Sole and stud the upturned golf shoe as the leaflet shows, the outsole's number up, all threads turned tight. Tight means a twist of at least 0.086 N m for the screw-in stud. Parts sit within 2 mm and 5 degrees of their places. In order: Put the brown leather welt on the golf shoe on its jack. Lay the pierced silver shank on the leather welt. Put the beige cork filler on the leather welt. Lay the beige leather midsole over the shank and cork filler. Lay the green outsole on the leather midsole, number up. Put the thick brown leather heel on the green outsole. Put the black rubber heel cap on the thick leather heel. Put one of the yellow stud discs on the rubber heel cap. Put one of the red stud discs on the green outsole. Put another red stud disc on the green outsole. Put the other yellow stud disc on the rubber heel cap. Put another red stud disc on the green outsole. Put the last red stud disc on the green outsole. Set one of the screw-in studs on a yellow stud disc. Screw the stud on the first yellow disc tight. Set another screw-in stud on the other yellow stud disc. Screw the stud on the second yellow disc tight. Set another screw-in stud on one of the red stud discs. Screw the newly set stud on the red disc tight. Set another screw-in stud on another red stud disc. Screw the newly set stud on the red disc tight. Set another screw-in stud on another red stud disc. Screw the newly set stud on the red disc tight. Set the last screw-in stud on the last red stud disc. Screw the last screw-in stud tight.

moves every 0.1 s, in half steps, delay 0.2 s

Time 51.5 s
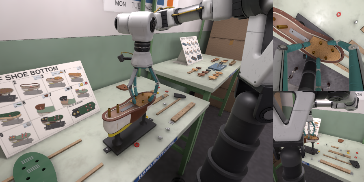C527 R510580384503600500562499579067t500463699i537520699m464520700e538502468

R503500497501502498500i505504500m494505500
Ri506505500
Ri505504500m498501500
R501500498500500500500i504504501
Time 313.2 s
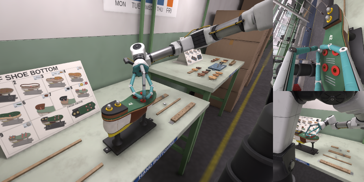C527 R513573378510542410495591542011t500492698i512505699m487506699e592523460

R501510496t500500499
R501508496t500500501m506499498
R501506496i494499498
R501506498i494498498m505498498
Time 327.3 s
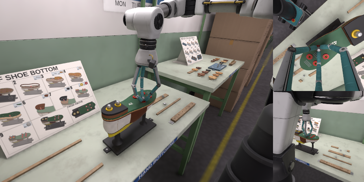C527 R513577380500600500410500544011t500489699i511505699m491507699e563484450

R501498498500638500500
R501496498502638501500
R501496498502638501500
R501498498502638501500i485495494m510491495e500498500
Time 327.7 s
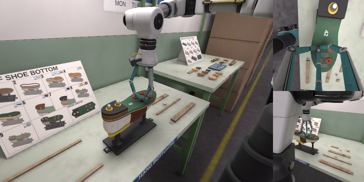C527 R513577380500600500471500596011t500489699i511505699m491507699e563484450

R501498498500638500500
R501496498499638502500
R501496498500638500500
R503496499500638500500
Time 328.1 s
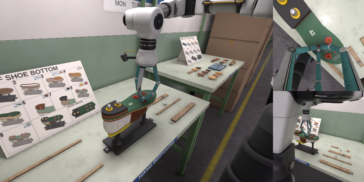C527 R513577380500600500549500587010t500488699i511505699m490506699e563484449

R503496499500638500500
R503496497502638501500i487494495m512491495e500496500
R503496497502638501500
R501496496500636500500
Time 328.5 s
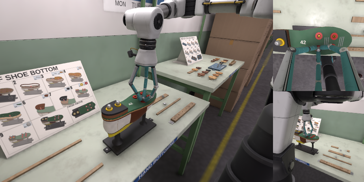C527 R513577380500600500597500524010t500488699i510506699m489506699e564485450

R501498498500636500500
R501496498500638500500
R501496496500638500500
R501496496500638500500e503500503
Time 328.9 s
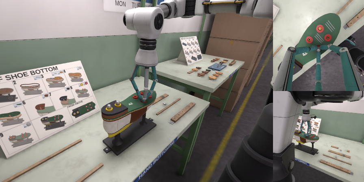C527 R513577380500600500585500447010t500488699i510506699m489506699e564485450

R503496497500638500500
R501496496500638500500
R501496496500630500500t500507497i490495496m509493496
R501496498500594500500t500503499i497498499m503498499
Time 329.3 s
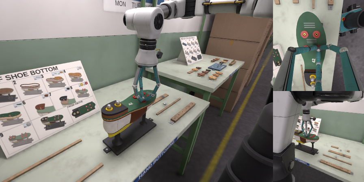C527 R513577380500600500509500400011t500489699i510506699m489506699e564486450

Rt500499500i500501500m499500500
Rt500499500i501501500m499501500
Rt500498500i501501500m498501500
Rt500498500i501501500m498501500
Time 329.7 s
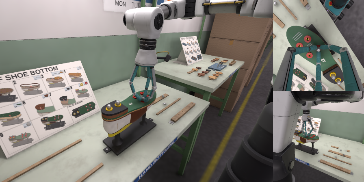C527 R513577380500600500460500408012t500488699i511506699m489507699e564486450

hold
hold
R501500496500456500500t500499500i501500500
R501498496500410500500t500499500i501501500e500496500
R501498496502376501500t500499500
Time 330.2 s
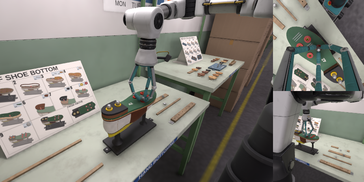C527 R513577380500600500459500409017t500485699i513508699m486508699e564486450

R501498496502366501500
R501498496500364500500t500499500i501500500
R501498496500362500500
R501498498500362500500e503496503
